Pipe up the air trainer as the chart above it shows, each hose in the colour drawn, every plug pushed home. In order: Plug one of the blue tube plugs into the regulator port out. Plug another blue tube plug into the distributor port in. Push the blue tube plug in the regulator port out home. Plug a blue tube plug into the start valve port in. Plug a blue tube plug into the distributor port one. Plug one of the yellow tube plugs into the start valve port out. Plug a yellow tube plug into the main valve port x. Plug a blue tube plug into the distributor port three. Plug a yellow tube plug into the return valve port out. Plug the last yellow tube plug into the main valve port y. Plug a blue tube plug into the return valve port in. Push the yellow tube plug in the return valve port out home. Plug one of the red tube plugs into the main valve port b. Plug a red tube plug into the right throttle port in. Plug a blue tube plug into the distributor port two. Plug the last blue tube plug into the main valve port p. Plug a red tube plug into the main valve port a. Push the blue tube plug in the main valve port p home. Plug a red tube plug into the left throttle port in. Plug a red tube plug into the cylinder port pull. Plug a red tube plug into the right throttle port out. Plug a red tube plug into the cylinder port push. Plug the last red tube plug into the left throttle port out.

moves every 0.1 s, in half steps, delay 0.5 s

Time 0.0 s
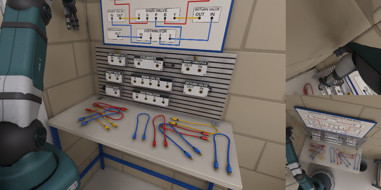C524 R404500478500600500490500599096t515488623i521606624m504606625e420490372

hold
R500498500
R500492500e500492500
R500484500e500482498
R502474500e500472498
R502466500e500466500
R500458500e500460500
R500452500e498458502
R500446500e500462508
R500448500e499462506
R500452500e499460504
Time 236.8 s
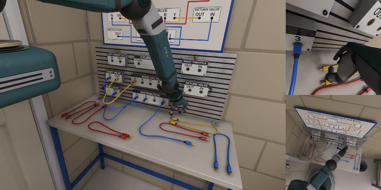C524 R547607432488598514590505542015t517526606i517568607m506543574e491482378

R500518500
R500512500
hold
hold
Rt500505500i500495500
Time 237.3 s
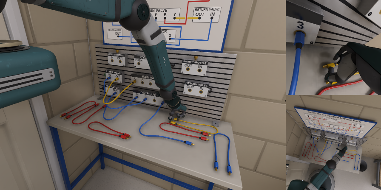C524 R547616433490598516590502543016t517525606i517568607m506543574e490491378

hold
hold
Ri500495500
Rt500502500
Rt500500499i500497499
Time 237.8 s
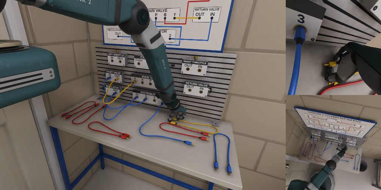C524 R547618433490598517590502543015t517526606i517568607m506543574e490492378

Rt500505497i501494496m500500497
Rt501507496i502493495
Rt501508497i501491496m500500497
Rt501509497m500500497
Rt501509497i501493499m500500497
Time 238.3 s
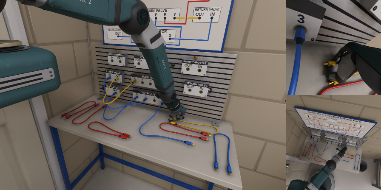C524 R547617433490598517590502543008t517530606i518562608m506543574e490492378

Rt501510496i501492498m500500497
Rt502510495m500500497
R502498502t501509496m500500497
R511496504m500500497
R520494508m500500497
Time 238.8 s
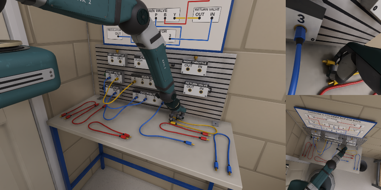C524 R547618433490598516590502543002t517534606i519558606m506543569e490492378

R525498511500500500500t501509495m500501498
R523504512t501507496i501494498
R514504507t500502499i500498500m500500501
R506502501t500499500i500501500
Rt500496501i500503499
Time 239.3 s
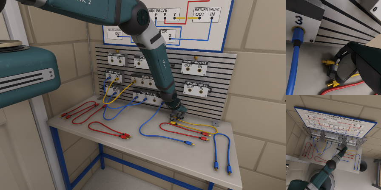C524 R549617434491598516590502543001t518534606i519558607m506543565e490493378

Rt500495501i500505499
R500500500
Rt500498500
Rt500499499
hold
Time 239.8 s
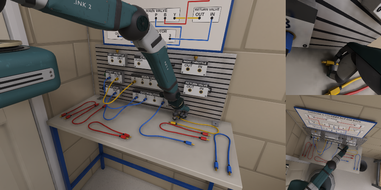C524 R552617435491598516591502542004t517532607i518559607m506544565e490497377

R497500505t500500499i499501500m500500504
R494502509i499501501m500500506
R493502507m500500506
Ri500501501m500500505
hold
Rt500505500i500495500m500500503
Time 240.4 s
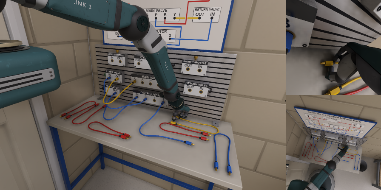C524 R552617436491598516591502542010t518528606i518564607m506543566e490497377

hold
hold
R500500500t500499500i500499500
Rt501505497i502493496m500500499
Rt502513493i503486492m500500497
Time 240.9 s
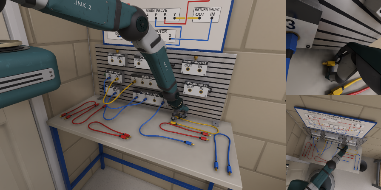C524 R551618437490598517590502543010t518529606i518565608m506543573e490497378

Rt502519489i504482488
Rt502513493i502489494m500500497
Rt501511495i501490496m500500497
Rt501507497i500493498m500500497
Rt501508497i498492497m500500497
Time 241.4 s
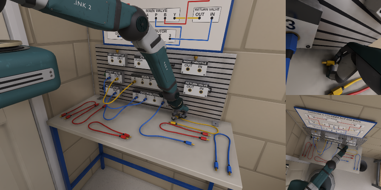C524 R551618437490598517590502543001t518534605i519557606m506543573e490497378

Rm500500497
R500498498
R496486491t501509496i502491496m500500497
R492468481
R489442476500502500500
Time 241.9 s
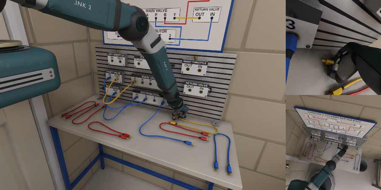C524 R551618437490598517590502543000t517535606i519557607m506543569e490497378

R488422472t501511495i501490495m500501498
R500408467500504500500t501512494i501489494
R515406464500506500500t502514492i502487492
R535408460498510502500t502516491i503485491m500501499
R549410460498512502500t503518489i504484490
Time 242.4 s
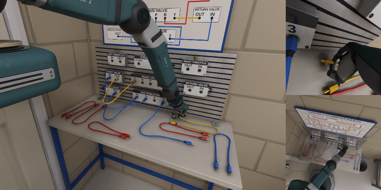C524 R550611433491598517591501542000t517535606i520556607m506543564e491488377

R557412458498512500500t503520488i503482488
R559414458500510500500t504521487i504481487
R559412458500512500500
R559412458500512500500
R559412458498510500500
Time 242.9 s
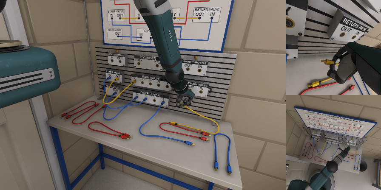C524 R554590425492598517593501537000t517535606i519556607m506545563e492468374

R558414456498510500500
R558414456500510500500
R557414458500512502500
R540416464503516505500
R515422473508522511500
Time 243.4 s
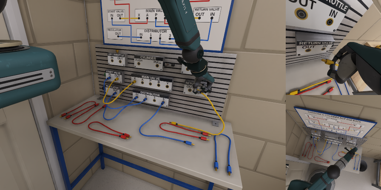C524 R570565414494598518596501526000t517535606i519556608m506545562e493451362

R480446490511526516500
R450474506514526520500
R430494518514528522500
R423502523515528524500
R418506527513528524500
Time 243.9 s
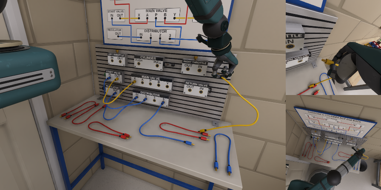C524 R581545405493598521599503515000t517536606i519556608m506545562e492443356

R414508529511528524500
R412508530511528524500
R410510530509528525500
R409522534509528525500
R411538536507528523500
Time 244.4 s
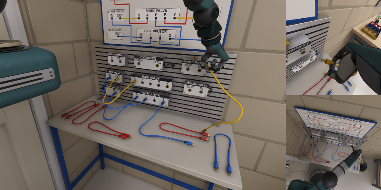C524 R566540408483592536597521492000t517536606i519556608m506545562e486433355

R422562536504522520500
R436580535503516516500
R447592533502512512500
R455598531500508510500
R459600531500506508500
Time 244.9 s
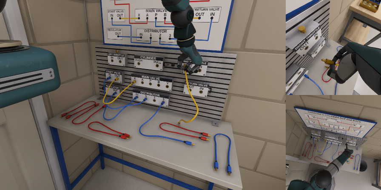C524 R542544417476583550586543471000t517536606i519556608m506545562e478427359

R465596531502508508500
R481570538
R501538547501502504500
R514514552
R520504549
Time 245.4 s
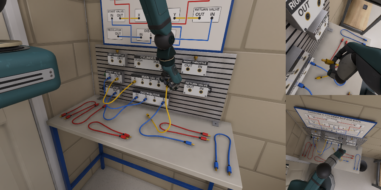C524 R526569426472579555575554461000t517536606i519556608m506545562e480440372

R513500532
hold
R502498502
hold
R500500500500502500500
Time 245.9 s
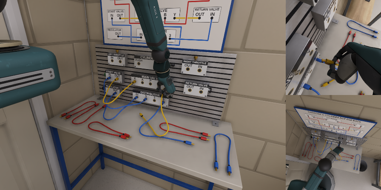C524 R526579437471578556572556459000t517536606i519556608m506545562e481451379

hold
hold
hold
hold
R503498493
